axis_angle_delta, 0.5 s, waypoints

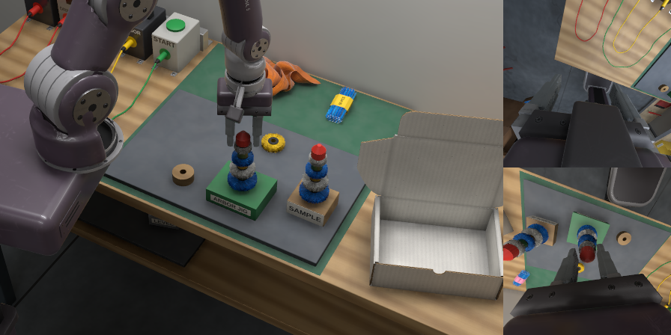R 331 -368 173, 0 0 -100, -29 96 0, 36. L 459 243 317, 0 0 -100, 0 -100 0, 94. Base. Camera -748 -676 1229, 68 18 -71, 29 -96 3

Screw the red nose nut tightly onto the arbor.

right position: 0.0 0.0 0.0; rotation: 0.00 0.00 1.00 62.2
left position: 0.0 0.0 0.0
base: 0.0 0.0 0.0
